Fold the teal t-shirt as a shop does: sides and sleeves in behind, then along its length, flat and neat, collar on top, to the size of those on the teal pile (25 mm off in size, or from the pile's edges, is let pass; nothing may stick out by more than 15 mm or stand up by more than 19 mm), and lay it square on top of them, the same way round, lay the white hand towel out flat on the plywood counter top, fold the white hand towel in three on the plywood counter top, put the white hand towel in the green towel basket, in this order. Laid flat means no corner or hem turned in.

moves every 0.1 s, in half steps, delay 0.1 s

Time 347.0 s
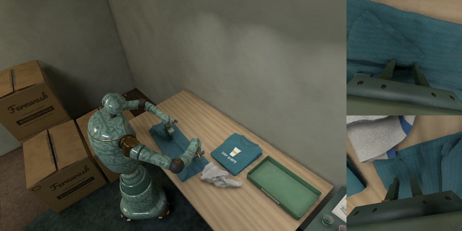C542 R498852488499600500411500455028e464773429 L444854563500600500546500411044e388783608

L466484559
L459498571
L460500573
L460500573
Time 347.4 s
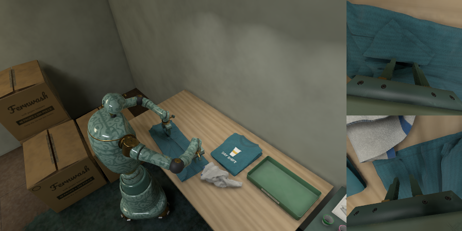C542 R497852488499600500411500455028e464773429 L437850576500600500546500411044e378781619

L462502566
L475518541
L491534513
L499538498
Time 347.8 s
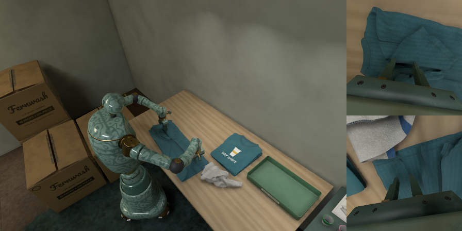C542 R497852488499600500411500455028e464773429 L431853587500600500545500411044e370783624

L499532498
L497518499
L498500501
L498470501
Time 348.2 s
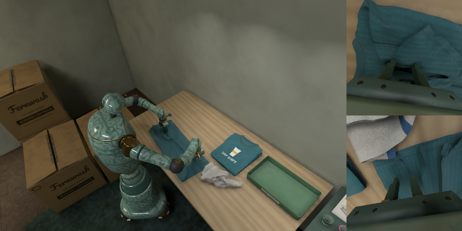C542 R497852488499600500411500455028e464773429 L431858587500600500546500411044e370785623

L495444497
L474456483
L451486471
L461514476
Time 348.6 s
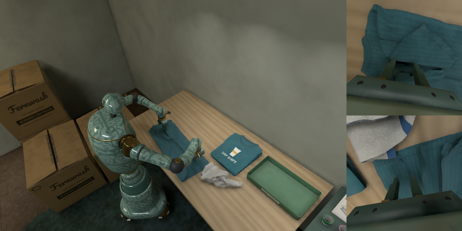C542 R498852488499600500411500455028e464773429 L427850585501600500546500411044e368781626

L485532492
L497538499
L500534500
L498520501
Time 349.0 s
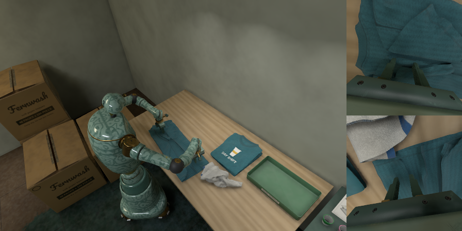C542 R498852488499600500411499455028e464773429 L424857583500600500546500411044e367785625

L497500499
L500470500
L496446495
L479456465
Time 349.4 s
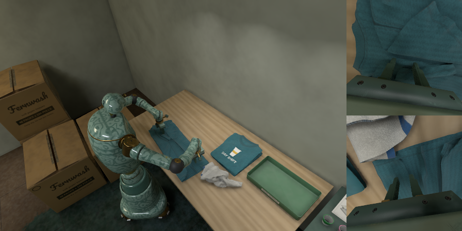C542 R498852488499600500411499455028e464773429 L424853583500600500546500411044e367782626

L462484438
L471514453
L488534483
L497538499
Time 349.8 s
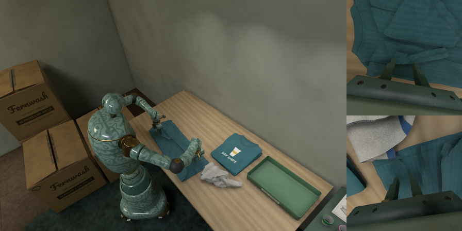C542 R497852488499600500411500455028e464773429 L418852574500600501546500411044e369784624

L500532500
L500518500
L500502500
L498470501
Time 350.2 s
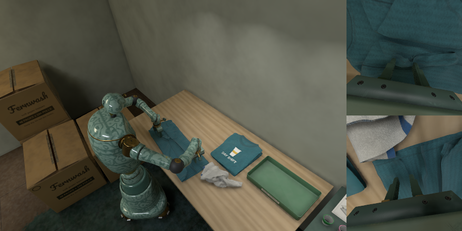C542 R497852488499600500411500455028e464773429 L418858574500600500546500411044e368786623

L501444502
L500456500
hold
L498498501
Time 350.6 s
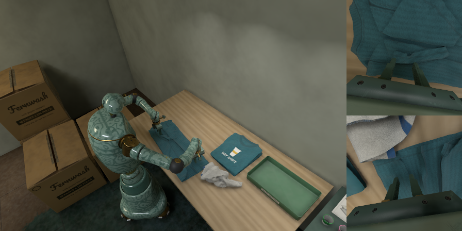C542 R497852488499600500411500455028e464773429 L418849574500600500546500411044e369782625

hold
hold
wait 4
L533500473
L566500448500498500500
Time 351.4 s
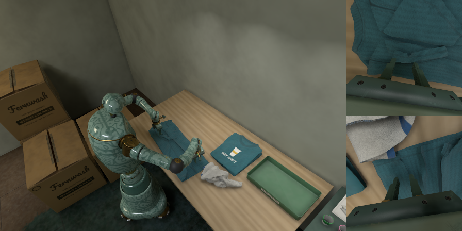C542 R497852488499600500411500455028e464773429 L419850573500600500546500411044e372782623

L577498438
L571502445
L542516466
L513532488
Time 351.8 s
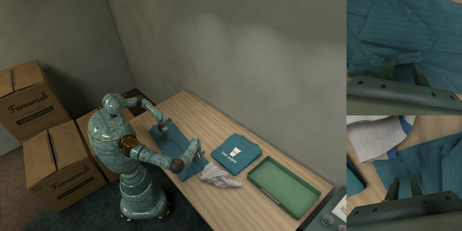C542 R498852488499600500411500455028e464773429 L434850561499600500546501411044e385784611

L500538500
L498532501
L499518498
L500500500
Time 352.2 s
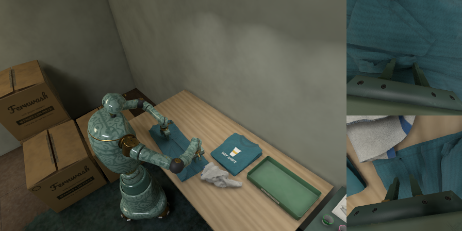C542 R497852488499600500411500455028e464773429 L435858560500600500546500411045e384788610

L498470501
L500444500
L500456500
hold
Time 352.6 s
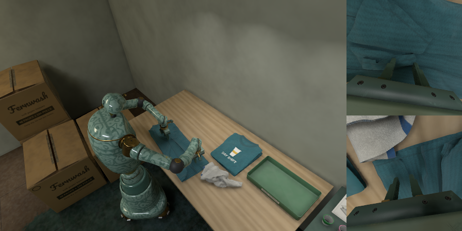C542 R497852488499600500411500455028e464773429 L435850560500600500546500411044e385783612

hold
L500498500
hold
hold
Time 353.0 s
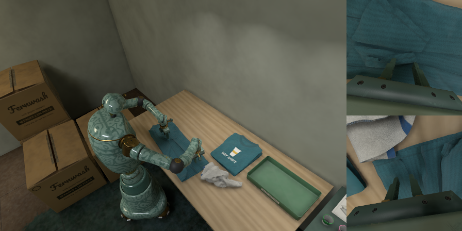C542 R497852488499600500411500455028e464773429 L435850560500600500546500411044e385783612

R504510499
R508522500499498498500
R506526500
R503524501
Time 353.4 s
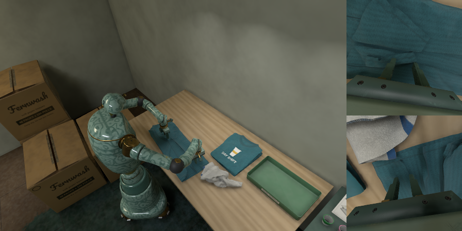C542 R499855488500600500411500454028e464775430 L435850560500600500546500411044e385783612

R500520500
R500514500e502500506
R500508500
hold
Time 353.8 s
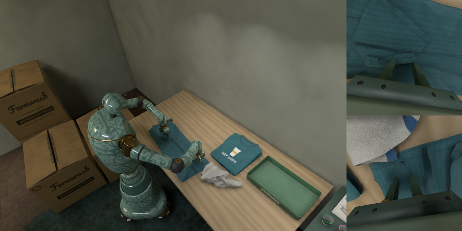C542 R499859488500600500411500454027e465776431 L435849560500600500546500411044e385783612

hold
hold
hold
R500500500500500500497
hold
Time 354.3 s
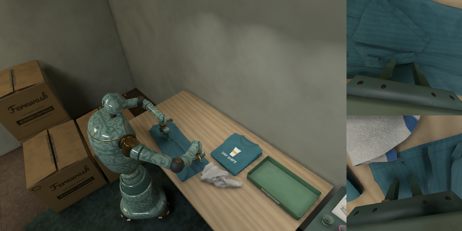C542 R499859488500600500411500454025e465776431 L435850560500600500546500411044e385783612

R500502500500500500497
hold
R497500499500500500497
hold
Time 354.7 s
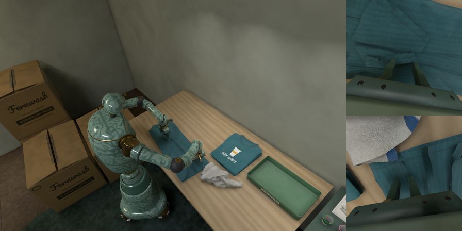C542 R499859488500600500411500454020e465776431 L435849560500600500546500411044e385783612

R499502498500502500497
hold
R500500500500500500497
hold
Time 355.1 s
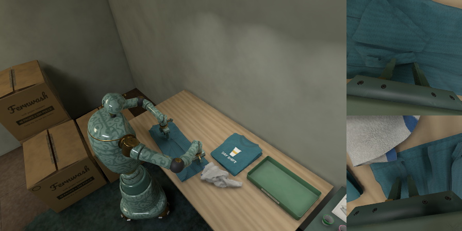C542 R499859488501600500411501454015e465776431 L435849560500600500546500411044e385783612

R497502499500500500497
R497502499
R500500500500500500497
hold
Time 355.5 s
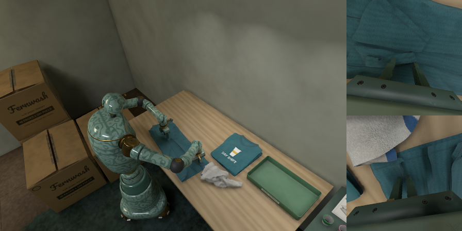C542 R499859488501600500411501454009e464776431 L435849560500600500546500411044e385783612

R498502501500500500497
hold
R497500499500500500497
hold
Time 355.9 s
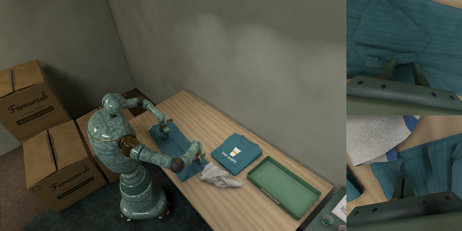C542 R499859488501600500411501454002e464776431 L435849560500600500546500411044e385783612

hold
hold
hold
R500502500500500500507
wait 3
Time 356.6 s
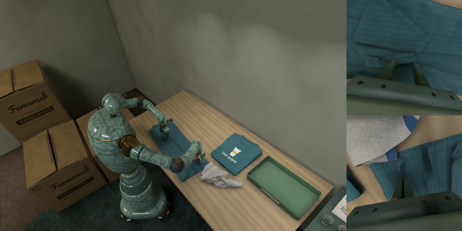C542 R499859488501600500411501454003e464776431 L435849560500600500546500411044e385783612

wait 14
R499492498
R497484499499500503500
R495480497
R495480497
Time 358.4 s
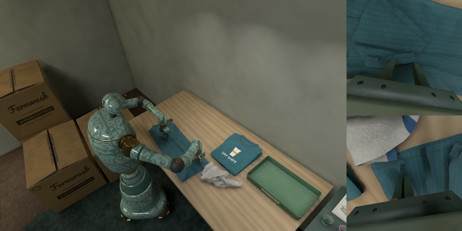C542 R498856488500600500411500454003e465775430 L435850560500600500546500411044e385783612

R494482495
R492488494
R490492495
R492494494
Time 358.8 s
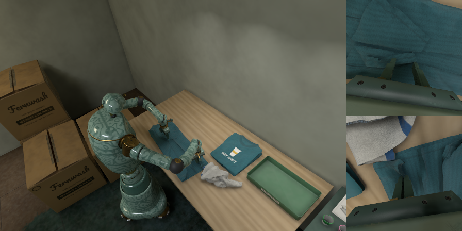C542 R497854487500600500411500454003e464773428 L435849560500600500546500411044e385783612

hold
R497500499
hold
hold
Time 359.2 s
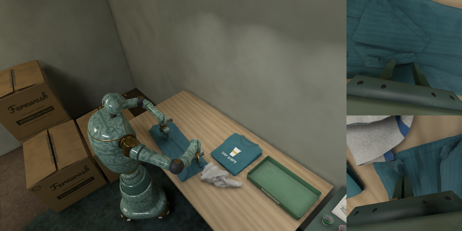C542 R496853487500600500411500454003e464773428 L435850560500600500546500411044e385783612

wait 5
R499506498505500490500
R499512496511500480500
R497514497513500475500
R497514499511500476500
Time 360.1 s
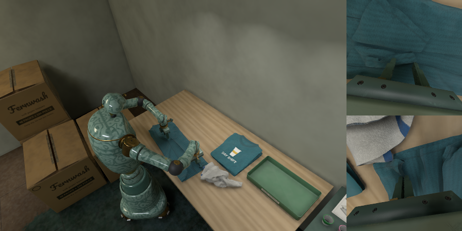C542 R496855486509599505411511455003e461774423 L435850560500600500546500411044e385783612

R498508501508500485500
hold
hold
hold
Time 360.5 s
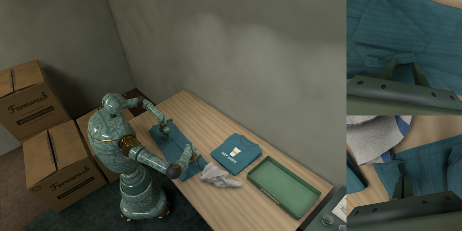C542 R496857486519598509413521455003e460775420 L435850560500600500546500411044e385783612

hold
R498498501500500500513
hold
hold
R499500498
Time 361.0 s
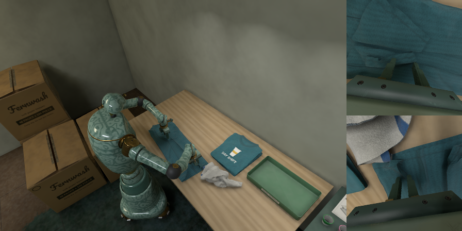C542 R496857486519598509413521455016e460774420 L435850560500600500546500411044e385783612

hold
R497500499
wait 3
R492498496499498503500
R487500491497498505500
R482500489497500505500
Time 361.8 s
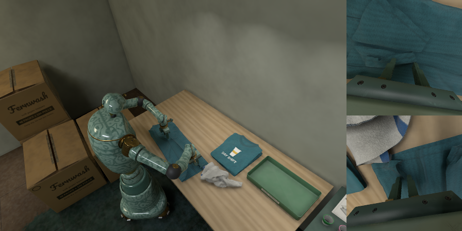C542 R495857486517598509413519455016e460774420 L435850560500600500546500411044e385783612

R479500488496500508500
R477500488495500510500
R477496488495500510500
R477480488493500513500
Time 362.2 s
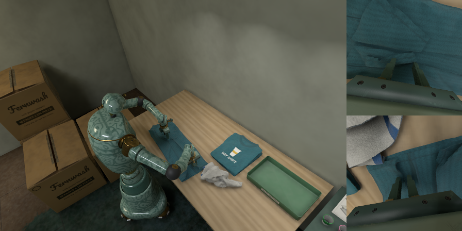C542 R490857483511599506412512454016e459774419 L435850560500600500546500411044e385783612

R476466489492500515500
R474468489494500514500
R469478487495500510500
R461488483497500505500
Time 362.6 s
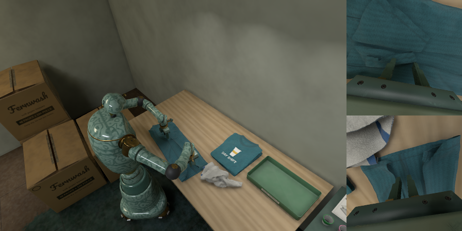C542 R485851480501600501411502454016e459770417 L435850560500600500546500411044e385783612

R456494480499500503500
R454498479
R454500479
R456500478
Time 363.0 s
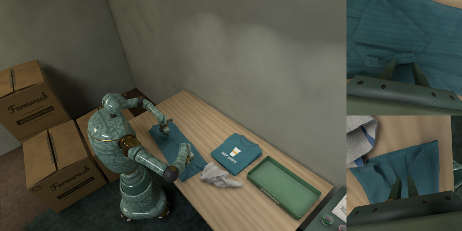C542 R475850476500600500411500454016e455769411 L435850560500600500546500411044e385783612

R461500481
R476498491
hold
R500500500
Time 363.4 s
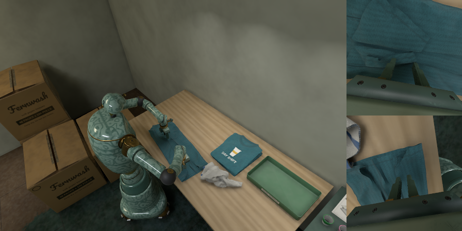C542 R469850473500600500411500454016e453768408 L435849560500600500546500411044e385783612

hold
R498502501500500500512
R495510506
R497520509
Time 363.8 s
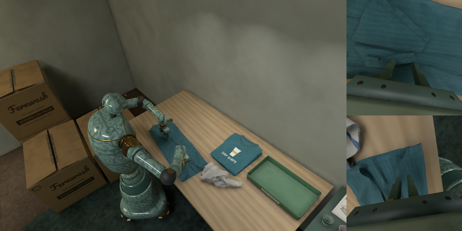C542 R469851473500600500411500454028e454769409 L435849560500600500546500411044e385783612

R497526511
R497526509500502500500
R497522505
R498518501
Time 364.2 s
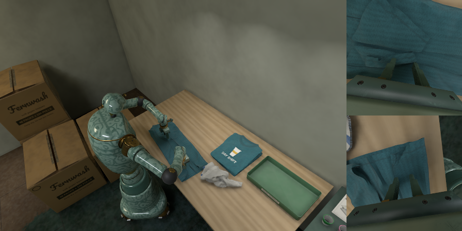C542 R468856475499600500411499455028e455772411 L435850560500600500546500411044e385783612

R500514500
R500508500
R498504501
hold
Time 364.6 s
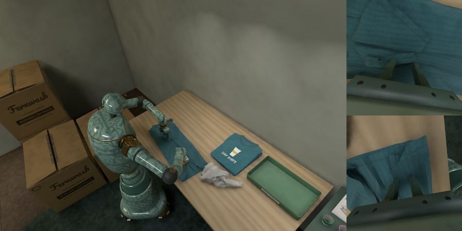C542 R468859476500600500411500455028e455773412 L435849560500600500546500411044e385783612

hold
R500500500500500500497
hold
R499502498500500500497
hold
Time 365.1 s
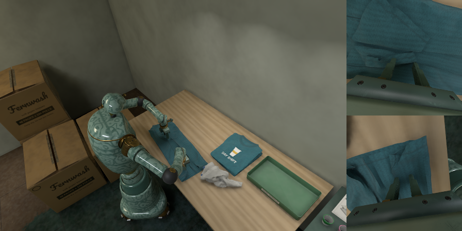C542 R468859476500600500411500455023e455773412 L435850560500600500546500411044e385783612

R499500498500500500497
hold
R500502500500500500497
hold
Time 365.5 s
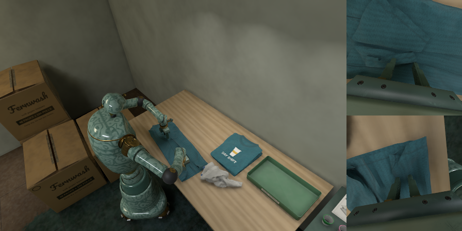C542 R468859475500600500411500455018e455773412 L435850560500600500546500411044e385783612

R498500501500500500497
hold
R500502500500500500497
hold
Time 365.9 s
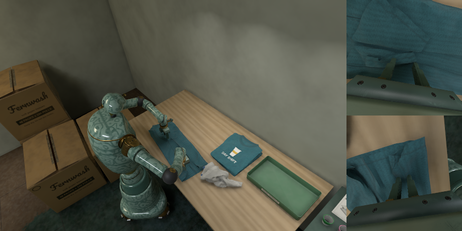C542 R468859476500600500411500455013e455773412 L435850560500600500546500411044e385783612

R499500498500500500497
hold
R500502500500500500497
hold
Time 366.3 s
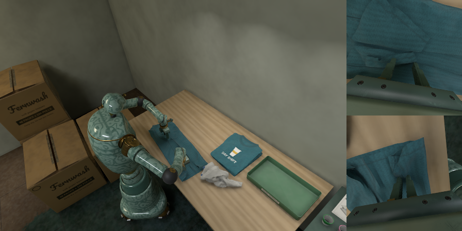C542 R468859475500600500411500455007e455773412 L435850560500600500546500411044e385783612

R497500499500500500497
hold
hold
hold
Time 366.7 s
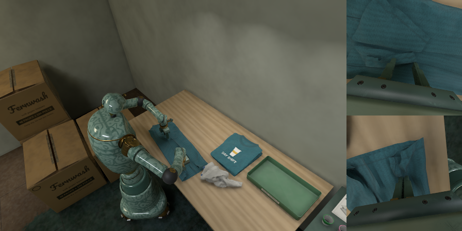C542 R468859475500600500411500455002e455773412 L435849560500600500546500411044e385783612

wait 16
R500492500
R503482501
R503478503
R503480503498500501500
